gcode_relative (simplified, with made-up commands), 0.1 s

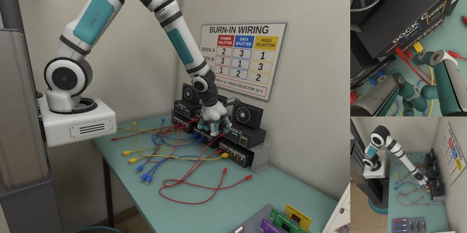R 585 -184 947, 46 -3 -88, -88 5 -47, 39, tips 0 28 100, 23 -8 146, 16 22 108, -16 22 108, -23 -7 146. Base. Camera -43 -704 1305, 56 75 -36, 81 -58 6

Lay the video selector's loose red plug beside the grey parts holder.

G91 G1 X-15.7 Y-5.6 Z0.3 A0.2 B-0.1 C3.0 S38.8
